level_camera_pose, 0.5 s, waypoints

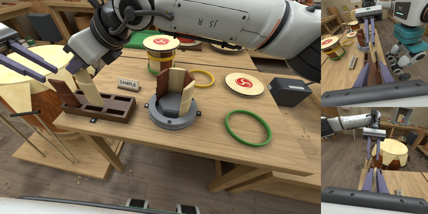R -239 187 309, -79 57 24, 29 0 96, 13. L -351 220 327, 80 58 -16, -20 0 -98, 38. Base. Head 6 49. Camera 403, 0 76 65, 100 0 0
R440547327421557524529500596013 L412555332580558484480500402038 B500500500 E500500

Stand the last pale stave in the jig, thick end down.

R476545328449557564578500562000
